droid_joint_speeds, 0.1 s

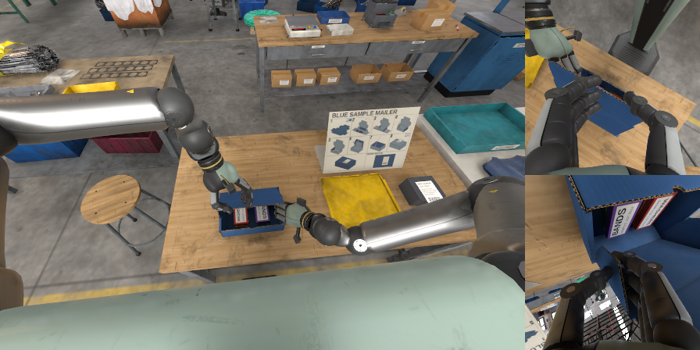R joints 54 54 -124 124 38 -40 -11, 428 -111 919, 68 41 -61, -23 91 35, 0, tips 0 -8 143, 23 6 147, 0 7 146, -23 6 147. L joints 93 33 -100 115 -67 21 108, 376 42 1068, -34 -29 -90, -43 89 -12, 33, tips 0 26 145, 23 -25 147, 0 -24 146, -23 -24 147. Torso joints 872. Base. Head -6 56. Camera 125 -9 1586, 55 -6 -83, -10 -99 0

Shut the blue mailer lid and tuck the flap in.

[0.03, 0.03, 0.00, 0.06, -0.02, -0.02, 0.00, 1.00, 0.000, 0.000, 0.000, 0.000, 0.000, 0.000, 0.000, 0.000, 0.000, 0.000, 0.000, 0.000, -0.04, -0.20, -0.17, -0.05, 0.18, -0.09, 0.16, 0.74, 0.000, 0.000, 0.000, 0.000, 0.000, 0.000, 0.000, 0.000, 0.000, 0.000, 0.000, 0.000, -0.019, 0.000, 0.000, 0.00, 0.00, 0.00]
